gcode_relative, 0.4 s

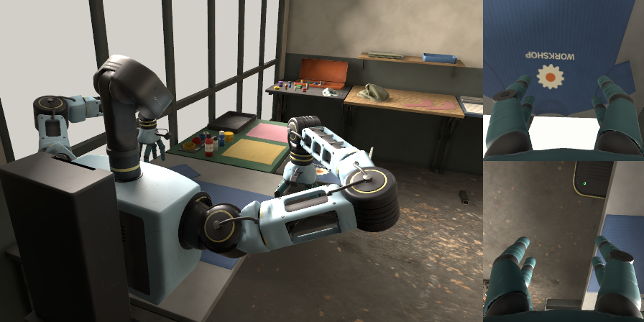R 396 -271 993, -1 0 -100, -14 99 0, 97, tips 19 -58 133, 19 55 134, -19 55 134, -19 -55 134. L 504 331 950, 0 0 -100, -99 -12 0, 98, tips 19 58 133, 19 -56 134, -19 -56 134, -19 56 134. Base. Camera -461 -528 1512, 82 41 -40, 46 -89 3

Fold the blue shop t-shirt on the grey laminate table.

T1 G91 G1 X11.7 Y50.4 Z-22.9 A0.3 B-0.1 C12.8 S68.1
T1 M100 (thumb) 0.0 18.6 2.3
T1 M100 (index) 0.0 -26.1 1.9
T1 M100 (middle) 0.0 -26.1 1.9
T1 M100 (ring) 0.0 26.1 1.9
T2 G91 G1 X-22.2 Y44.9 Z-16.4 A-0.1 B-0.1 C-0.5 S94.2
T2 M100 (thumb) 0.0 -4.4 -0.7
T2 M100 (index) 0.0 2.1 -1.1
T2 M100 (middle) 0.0 1.8 -1.1
T2 M100 (ring) 0.0 -2.1 -1.1
